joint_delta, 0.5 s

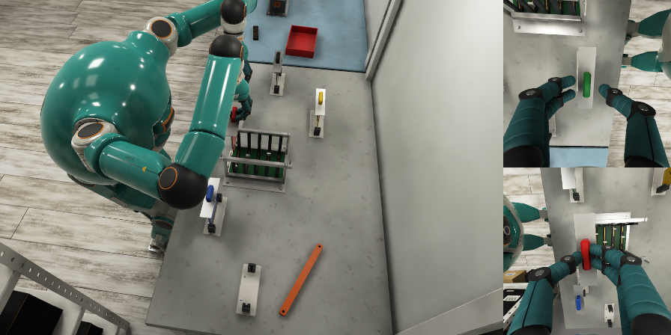R joints 131 59 -58 112 118 -97 87, 396 -45 236, -1 18 -98, 100 4 0, 6, tips 0 -13 144, 12 10 146, -12 10 146. L joints 100 73 -31 134 -65 103 -89, 350 154 161, 0 -17 -98, -100 -3 1, 34, tips 0 26 145, 12 -25 147, -12 -25 147. Torso joints 350. Base. Camera 552 -678 921, -9 56 -83, 99 17 0

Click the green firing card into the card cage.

R489500494500500500503494t500531482i500475486m500476487 L500500500500500500500501t500500500i500500500m500500500 B500500500
